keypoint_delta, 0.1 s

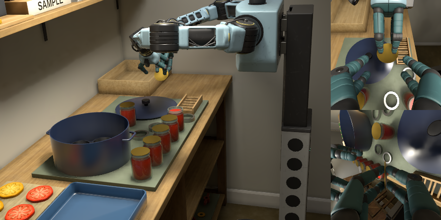R -50 560 1879, -21 71 -67, 22 70 68, 0, tips 19 -8 131, 19 7 131, -19 8 130, -19 -8 131. L -72 530 1820, 20 74 65, 95 1 -30, 65, tips 18 40 131, 19 -41 132, -19 -40 131, -19 40 131. Base. Camera 777, -2 37 93, 100 6 0

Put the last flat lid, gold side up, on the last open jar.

R499501501500499499500499499t500508496i500487494m500489495r500511495 L503500500508495504500496507t500500500i500500500m500500500r500500500 B500500500
